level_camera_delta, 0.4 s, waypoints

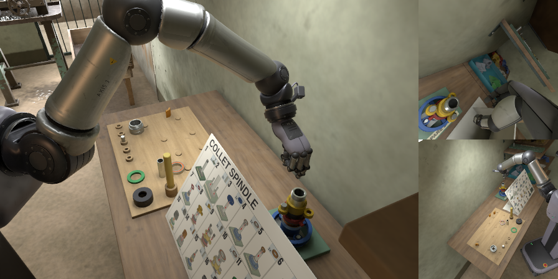R 177 459 472, 0 100 0, 45 0 -89, 18, tips 12 18 105, 12 60 106, 6 37 62, -8 34 55. Base. Camera 730, -1 62 78, 100 1 0

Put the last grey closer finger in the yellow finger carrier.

R484513606494446500501t500500500i500500500m500500500r500500500 B500500500
